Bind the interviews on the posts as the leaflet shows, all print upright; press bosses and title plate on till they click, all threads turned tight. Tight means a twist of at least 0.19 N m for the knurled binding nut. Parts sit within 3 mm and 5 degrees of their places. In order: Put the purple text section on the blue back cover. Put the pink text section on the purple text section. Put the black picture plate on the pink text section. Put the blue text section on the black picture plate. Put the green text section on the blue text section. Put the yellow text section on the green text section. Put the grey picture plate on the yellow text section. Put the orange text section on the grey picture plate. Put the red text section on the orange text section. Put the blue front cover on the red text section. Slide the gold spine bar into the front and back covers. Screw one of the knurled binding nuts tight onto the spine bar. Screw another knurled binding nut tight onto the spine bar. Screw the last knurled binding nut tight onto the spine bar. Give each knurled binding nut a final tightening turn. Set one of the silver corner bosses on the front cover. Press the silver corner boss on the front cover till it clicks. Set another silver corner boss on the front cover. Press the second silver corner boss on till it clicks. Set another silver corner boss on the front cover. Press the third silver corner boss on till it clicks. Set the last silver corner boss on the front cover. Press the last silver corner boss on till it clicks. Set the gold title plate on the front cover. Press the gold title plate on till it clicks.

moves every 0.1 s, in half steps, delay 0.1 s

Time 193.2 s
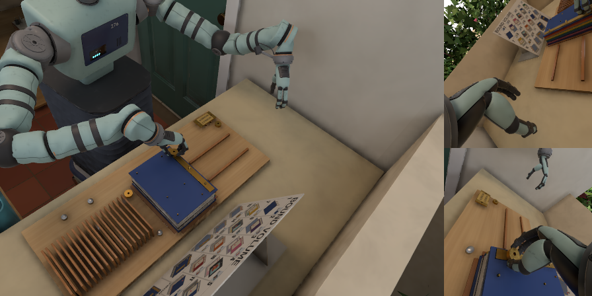C551 R484689393502600504598497519016t512525604i521555605m505553605e391650362 L565672444500600500482500598060t513497604i518424605m504424605e519666510

R497498503501566498500
R500498503501566498500
R500498503500566500500t504515496
R500498503500560500500
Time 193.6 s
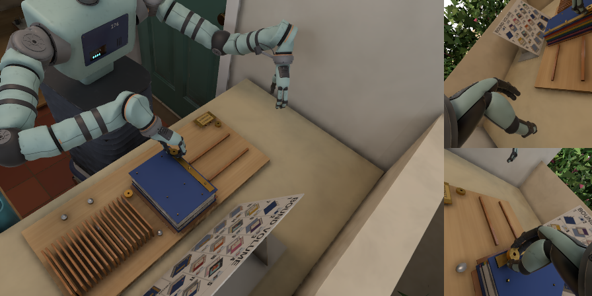C551 R483689394504600502595497469016t511525604i521555605m505553605e394649362 L565672444500600500482500598060t513497604i518424605m504424605e519666510

R500498503500538500500
hold
hold
Rt505517495m500494498
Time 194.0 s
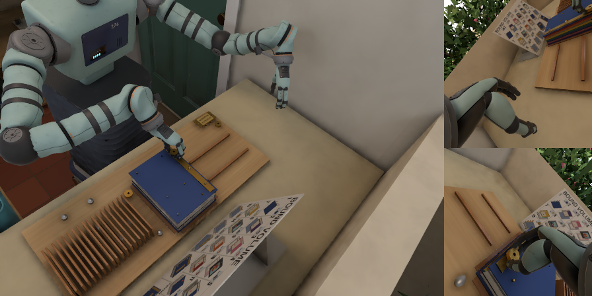C551 R484689394505600501585496448016t512525605i521554605m505553605e399648363 L565672444500600500482500598060t513497604i518424605m504424605e519666510

hold
hold
R503496503499496504500t502508498i499496499m500497499
R505496504498486509500t499500500i500499500m500500499
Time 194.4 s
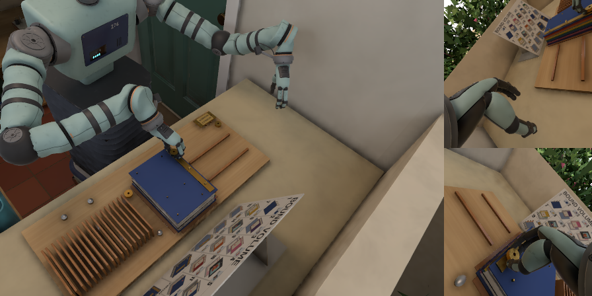C551 R484689394504600501585497448016t512525605i521554605m505553605e399648363 L565672444500600500482500598060t513497604i518424605m504424605e519666510

R505496504498452509500t500499500i500501500m500501500
R502498504499416504500t500499500i500502500m500502500
R499498502500400500500t501499500i500503500m500502500
R498498496501404498500t500499499i500504500m500503500
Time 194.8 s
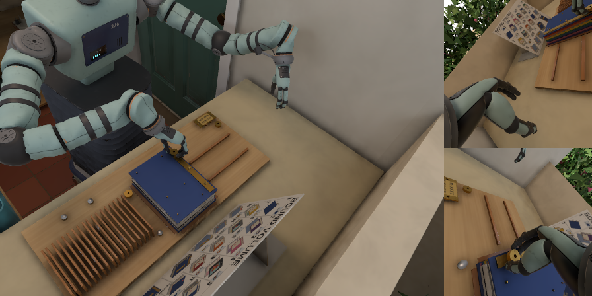C551 R484689394499600499600501490021t512521605i521555605m505554605e396649363 L566672444500600500482500598060t513497604i518424605m504424605e519666510

R504496485501440498500t499498499m500503500
R512496476t500497499m500503500
R517498486t500498500i499501500
R518498507m501502500
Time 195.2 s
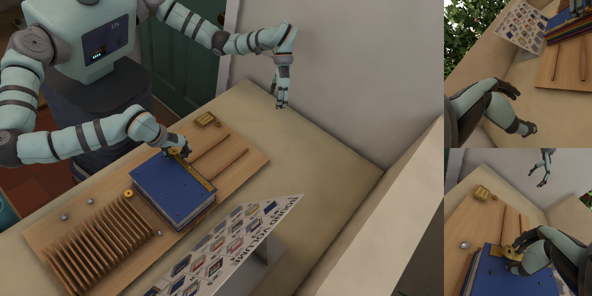C551 R486689390500600499596500526027t512519604i521558605m505558605e394650362 L566672444500600500482500598060t513497604i518424605m504424605e519666510

R504496537
R484496557
R460496542t505503500
R447496514t508508500
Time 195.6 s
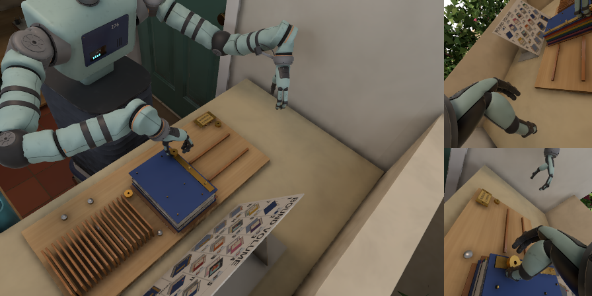C551 R485689397500600499596500526033t508514605i520559605m506559605e396650363 L565672444500600500482500598060t513497604i518424605m504424605e519666510

R468498482t503504500i500501501
R497498459t501501500
R510498444
R513500446500500500500m498492499
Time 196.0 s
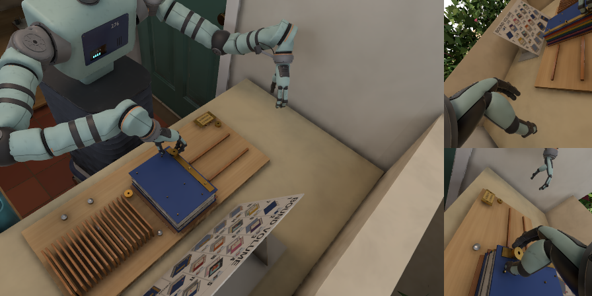C551 R481689394500600500596500527032t513519604i521562606m507566606e390649362 L566672445500600500482500598060t513497604i518424605m504424605e519666510

R528500479i498494499m499494499
R538496520i499494499m500499500
R521496553i500498499
R492496563
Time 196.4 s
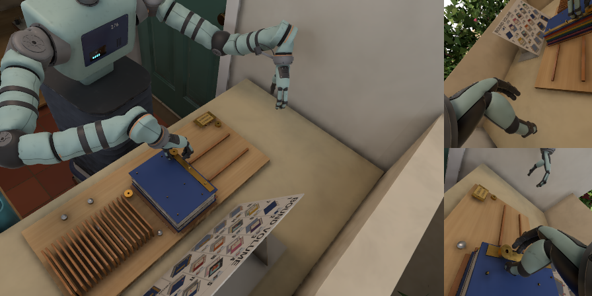C551 R487689392500600500596500527028t513519604i520559605m505559605e395650362 L565672444500600500482500598060t513497604i518424605m504424605e519666510

R462496544i500501500
R447496514t507508500
R467498481t502504500
R497498459t500501500
